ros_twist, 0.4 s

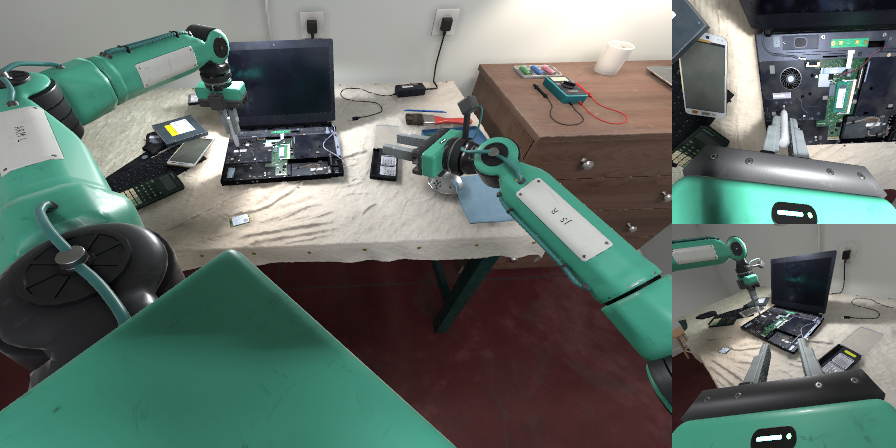R 609 333 189, -1 97 -26, 100 0 0, 40. L 474 758 108, 1 -2 -100, 58 -81 2, 12. Camera 112 56 576, 48 44 -76, 67 -74 0

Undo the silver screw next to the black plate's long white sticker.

right_twist: {linear: {x: 0.000, y: 0.000, z: 0.000}, angular: {x: 0.00, y: 0.00, z: 0.00}}
right_gripper: {position: 0.040}
left_twist: {linear: {x: -0.003, y: -0.003, z: -0.006}, angular: {x: -0.01, y: 0.04, z: 1.74}}
left_gripper: {position: 0.000}
